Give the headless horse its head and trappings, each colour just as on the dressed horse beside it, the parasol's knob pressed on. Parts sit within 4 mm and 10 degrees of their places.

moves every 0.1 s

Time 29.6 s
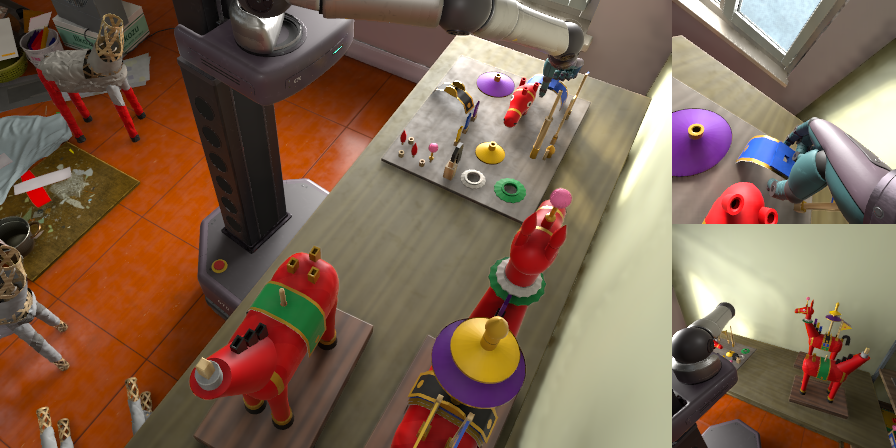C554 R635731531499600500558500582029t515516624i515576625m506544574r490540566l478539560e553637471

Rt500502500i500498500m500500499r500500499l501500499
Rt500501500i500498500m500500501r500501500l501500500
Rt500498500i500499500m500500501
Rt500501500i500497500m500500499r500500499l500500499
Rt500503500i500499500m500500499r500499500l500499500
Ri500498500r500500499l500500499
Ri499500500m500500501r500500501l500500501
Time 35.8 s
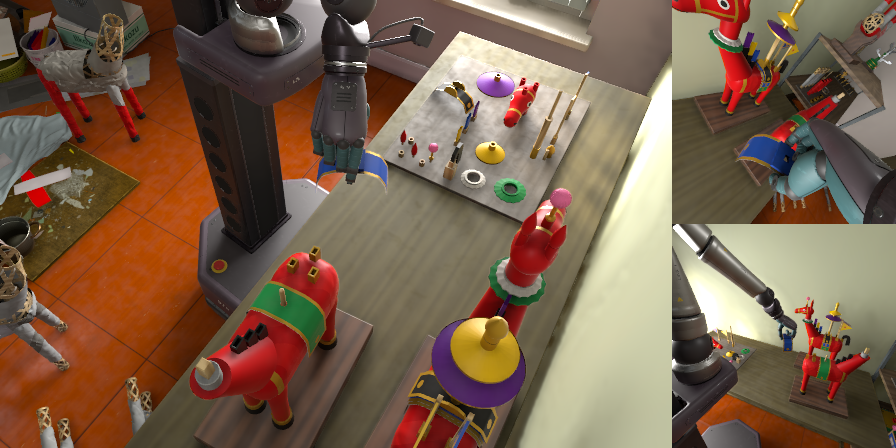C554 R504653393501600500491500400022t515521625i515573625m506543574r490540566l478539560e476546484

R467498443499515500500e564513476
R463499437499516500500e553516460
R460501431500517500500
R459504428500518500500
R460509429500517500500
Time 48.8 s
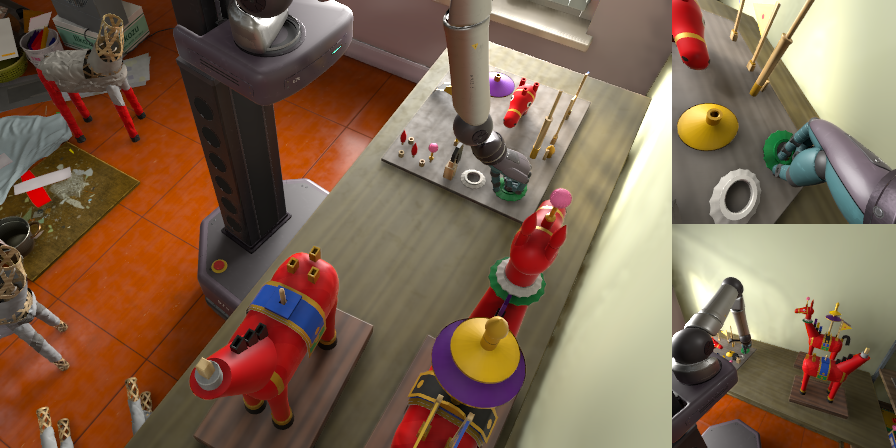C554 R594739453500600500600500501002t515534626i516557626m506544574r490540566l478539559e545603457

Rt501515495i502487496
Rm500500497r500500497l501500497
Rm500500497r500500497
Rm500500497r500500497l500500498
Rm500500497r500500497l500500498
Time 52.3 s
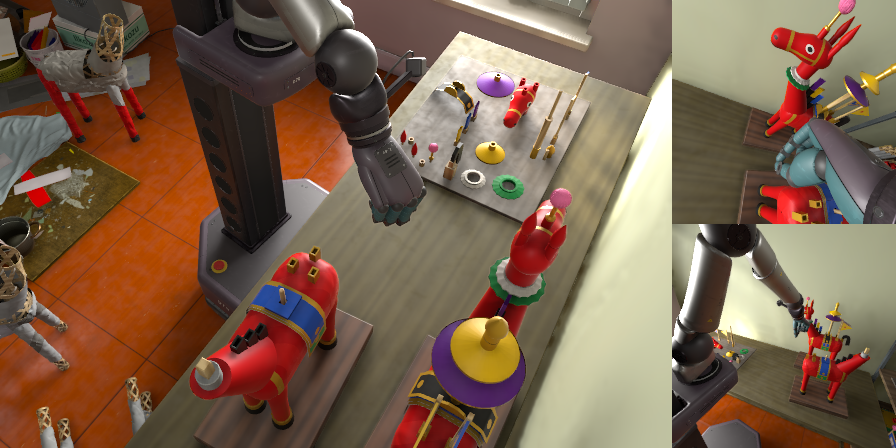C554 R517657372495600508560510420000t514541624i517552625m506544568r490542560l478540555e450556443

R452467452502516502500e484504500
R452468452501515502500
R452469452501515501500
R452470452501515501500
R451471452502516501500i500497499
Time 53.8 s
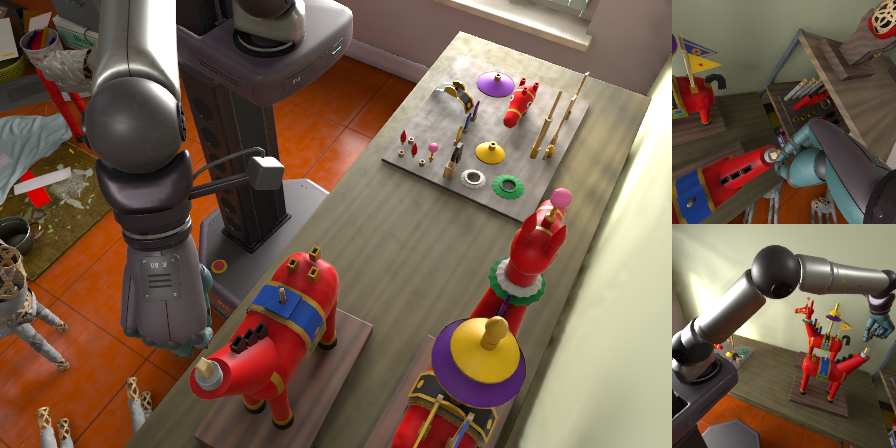C554 R462633315500598518506518402000t514541624i517552625m506544568r490542560l478540555e442575421

hold
hold
hold
hold
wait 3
R501499503
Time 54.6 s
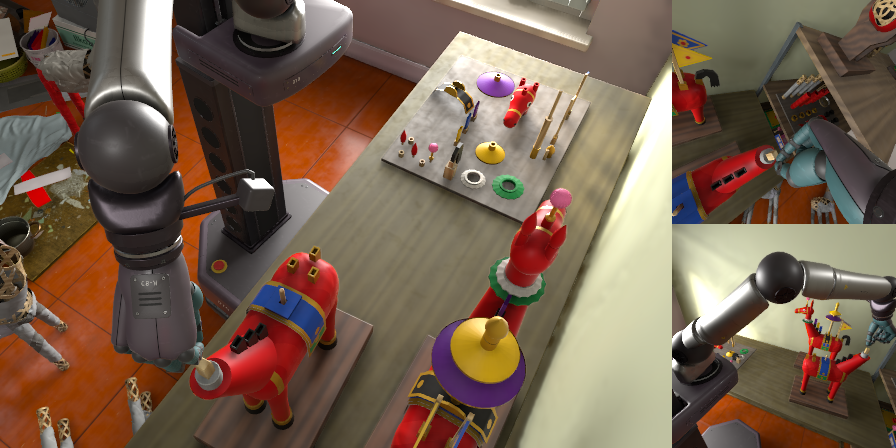C554 R461636314500599517505517402000t514541624i517552625m506544568r490542560l478540555e442576419

hold
hold
hold
hold
R505488508t501502499i500498499r500500501
R512480516500498500500t501498500i500502500m500499503r500500502l501500502e501488512
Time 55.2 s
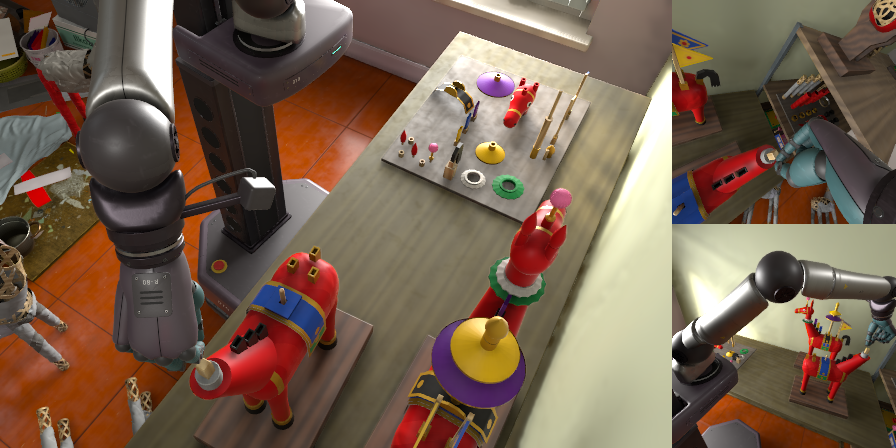C554 R461636314500599517505517402000t514540624i517552625m506544568r490542560l478540555e442575420

R526479530500496500500t501494501i499507501m500499505r500499505l501498503e501478522
R537487542500493500500t501493501i499508501m500500505l501499503
R546499550499490500500m500500502r500499503l500499503
R550509554499488500500m500500502r500500502
R550517555499487500500t500499500
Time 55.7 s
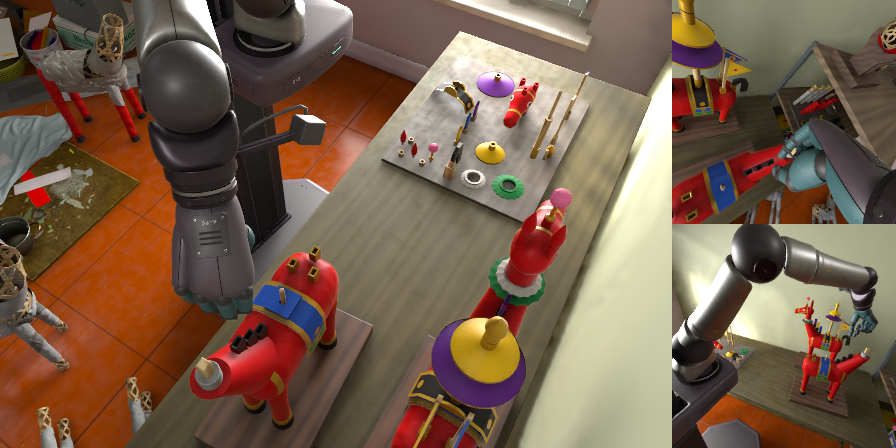C554 R475632329498599516514516402004t515533625i516560626m506543573r490540565l478539559e443565431

R550521555500487500500e505480528
R549524554500487500500
R549525554500487499500
R548527553500487499500
R548528553499487499500
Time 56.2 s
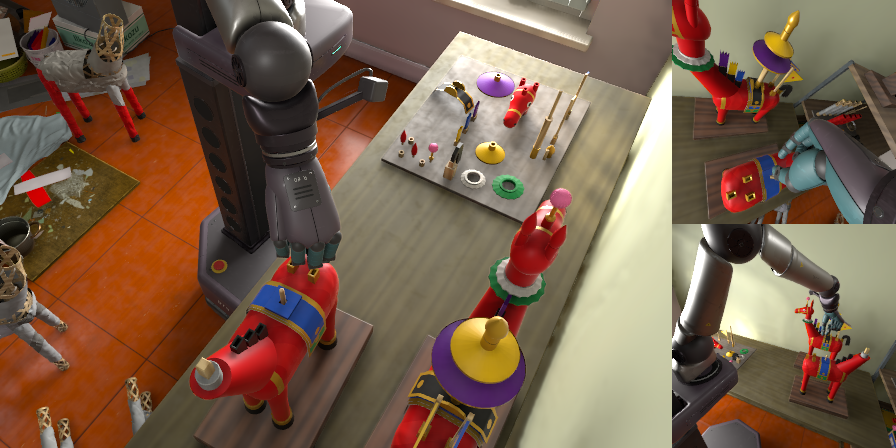C554 R494641350495599515531515406004t515533625i516560626m506543574r490541566l478539559e446558441

R548529553499487499500
R548530553499486499500e512493508
R547530552500486500500e513495504
R547531552500487500500e515497501
R546532551500487500500
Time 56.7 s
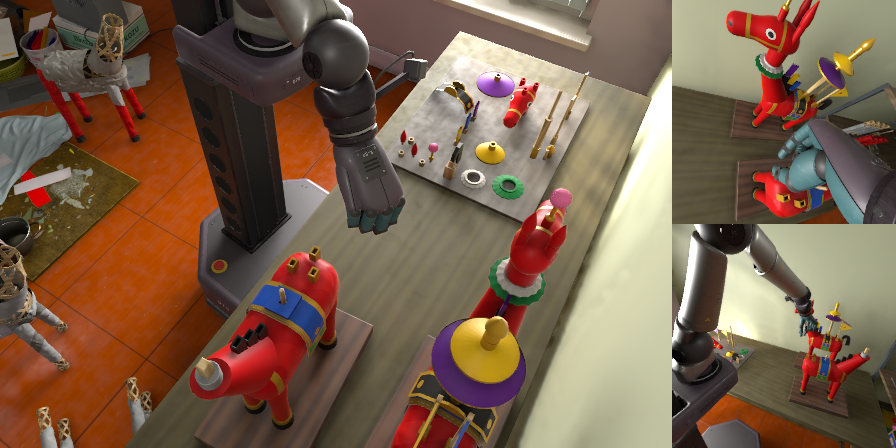C554 R511652368493599513547515413004t515533625i516560626m506543574r490541566l478539559e452555445

R546533551499487499500
R546533551499487499500
R546534551500487499500
R546534551500487499500
R545535551500487499500
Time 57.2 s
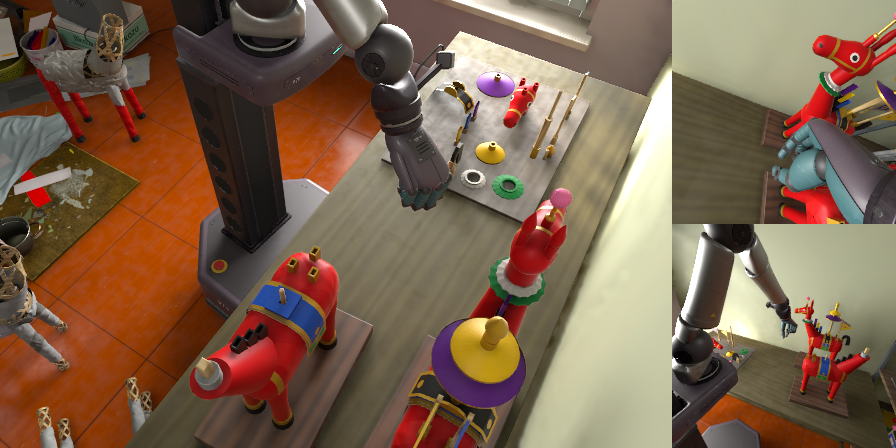C554 R532667390491599511563514423004t515533625i516560626m506543574r490541566l478539559e463554443

R545535550499487499500
R545535550499487499500e553505499
R543535548499487499500e557506504
R541533546500487499500e560508510
R535530541500489499500e563507520
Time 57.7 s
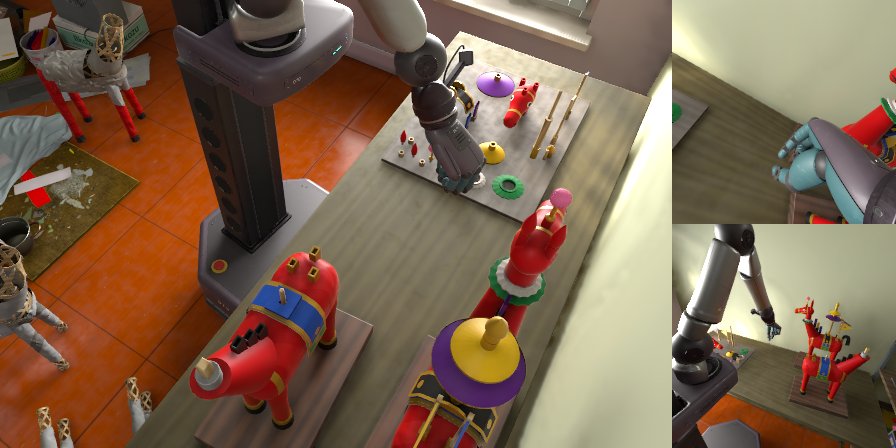C554 R548680407491599508574512434004t515533625i516560626m506543574r490541566l478539559e484556443

R530526535500491500500e563507531
R525522530500492500500e563508541
R523520528500493500500e560511546
R528523531500491499500e561517548
R534530537499490499500e563525549
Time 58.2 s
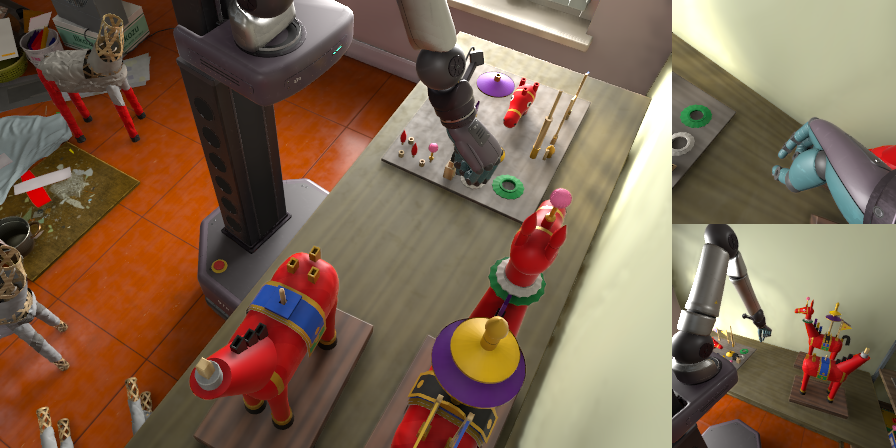C554 R561691421490599508582513445004t515533625i516560626m506543574r490541566l478539559e508560458

R540536542499488499500e563533548
R542539544498487499500e558538546
R542541545499487499500e552541543
R540543545499487499500e547543539
R539546544499487499500e543546536
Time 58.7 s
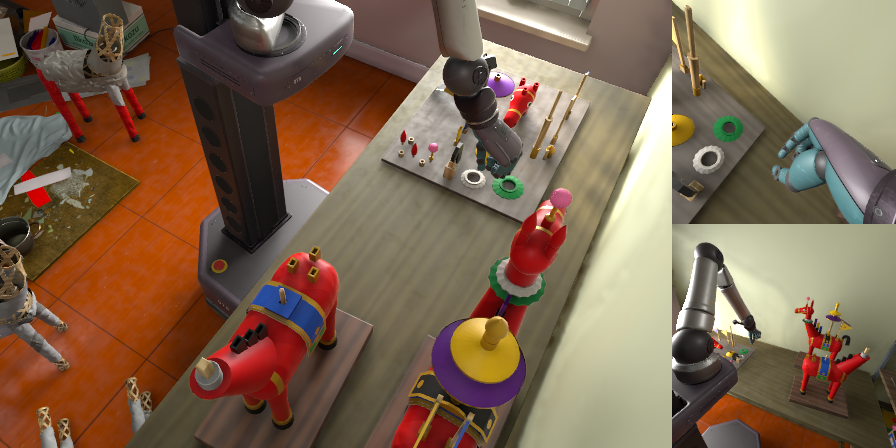C554 R577707438490599505591511459004t515533625i516560626m506543574r490541566l478539559e531574474

R538548543500487498500e539549533
R535551540500488498500
R532553537500489498500
R525550529500492499500
R517545520500494499500
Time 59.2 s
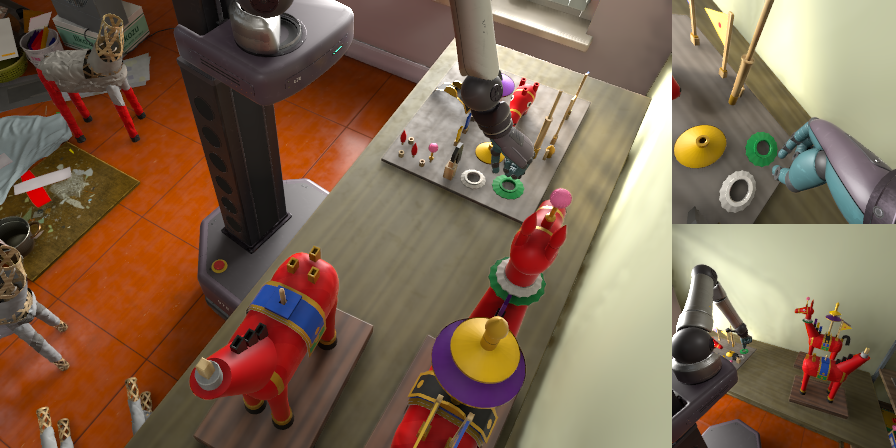C554 R591725452490599503596510473004t515533625i516560626m506543574r490541566l478539559e545594486

R509531511
R503517505
R500506501
hold
hold
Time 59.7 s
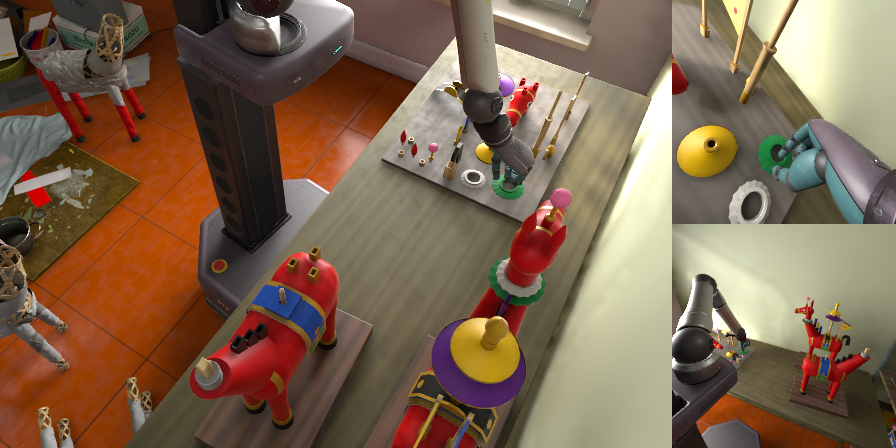C554 R594735456491600503597510477004t515533625i516560626m506543574r490541566l478539559e548602488

hold
hold
hold
R498499499
R498499498
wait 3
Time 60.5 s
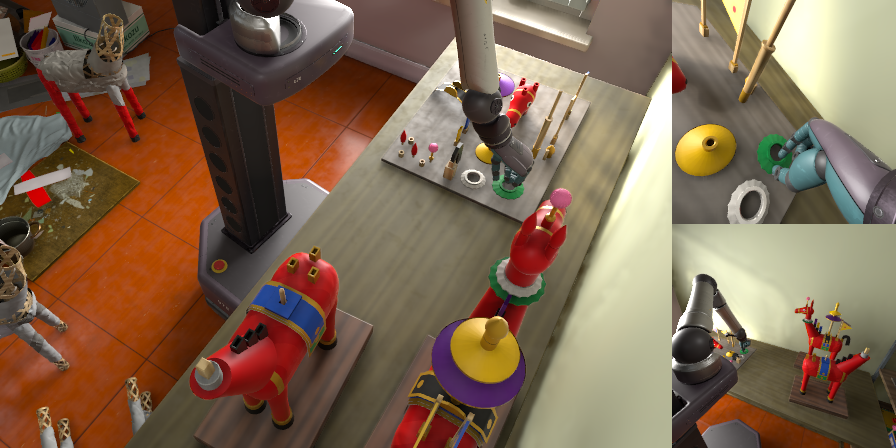C554 R594735456491600503597509477004t515533625i516560626m506543574r490541566l478539559e548602488

R499506500499500500500
R499512499
R499515499e505518511
R499514500e505518508
Re503512507
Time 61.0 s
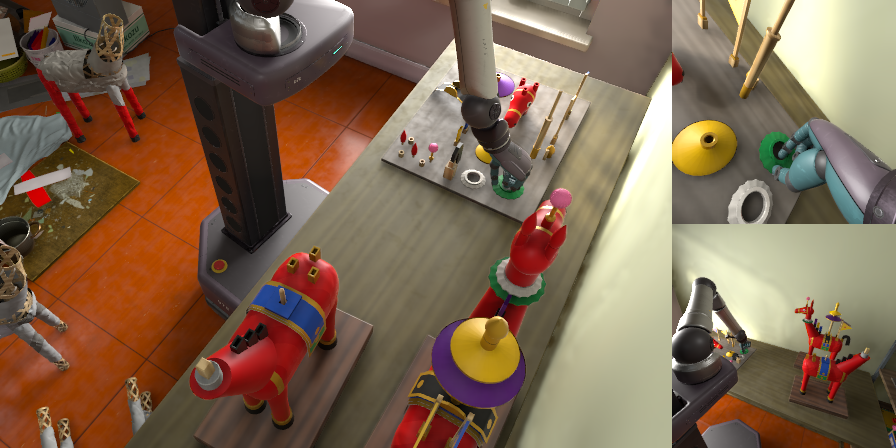C554 R594739455491600502597510477004t515533625i516560626m506543574r490541566l478539559e549607490

R499504500
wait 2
Ri499503501
hold
Rt499506500i500497501
Rt500506500i501496501
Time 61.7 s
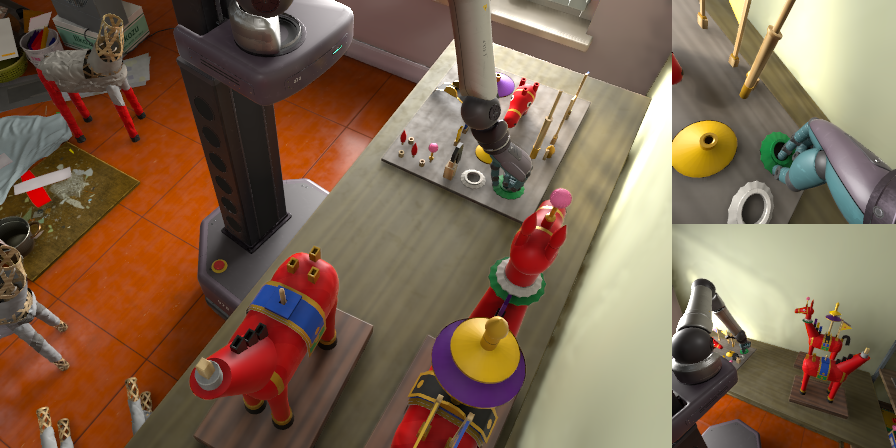C554 R594739455491600502597509477003t515533625i516558626m506543574r490541566l478539559e550607491

Rt500506500i501495500
Rt500507499
Rt500504499i500495499
Rt500508497i501490497m500500498r500500498l501501499
Rt501511496i502486495m500500497r500500497l501500497
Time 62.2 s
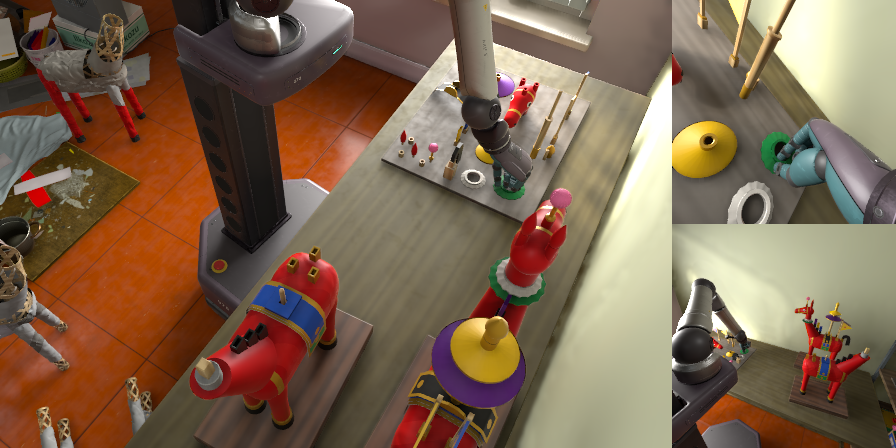C554 R595739455491600502597509477000t515538625i516556627m506543574r490541566l479539559e550607490

Rm500500497
Rm500500497r500500497l501500497
R497504500m500500497r500500497
Rt502510497m500500497l501501498
Rm500500497r500500497l500500498
